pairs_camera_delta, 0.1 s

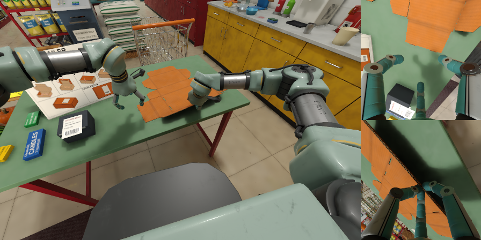R 83 -94 721, 0 17 99, -71 69 -12, 0, tips 0 -5 144, 11 5 146, -5 3 146. L -226 -88 614, -5 45 89, 96 27 -7, 81, tips 0 49 147, 42 -24 146, -42 -25 146. Base. Camera 544, 0 -64 -77

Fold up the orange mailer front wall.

R: position x=-7 y=+9 z=-3 rotation rx=-0.7 ry=+0.3 rz=+0.0 grip=+33 thumb thumb_x=+0 thumb_y=+23 thumb_z=-17 index index_x=-32 index_y=-17 index_z=-27 middle middle_x=+31 middle_y=-19 middle_z=-30 | L: position x=+0 y=+0 z=+1 rotation rx=-0.1 ry=+0.0 rz=+0.0 grip=+1 thumb thumb_x=+0 thumb_y=+0 thumb_z=+0 index index_x=+0 index_y=+0 index_z=+0 middle middle_x=+0 middle_y=+0 middle_z=+0 | base forward=+4 left=-8 turn_left=+0.3
